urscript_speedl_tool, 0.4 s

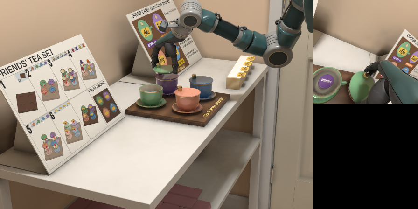R 22 526 1694, 1 100 0, -67 0 74, 79, tips 15 1 125, 24 95 126, 6 94 125, -10 42 58, -22 41 52. Base. Camera 1433, -1 36 93, 100 2 0

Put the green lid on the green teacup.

speedl(in_tool([0.150, -0.052, 0.010, 0.00, 0.00, 0.03]), a=5)
rq_move(85)
set_thumb([0.000, 0.000, 0.000])
set_index([0.000, 0.000, 0.000])
set_middle([0.000, 0.000, 0.000])
set_ring([0.000, 0.000, 0.000])
set_little([0.000, 0.000, 0.000])
set_base([0.000, 0.000, 0.000])
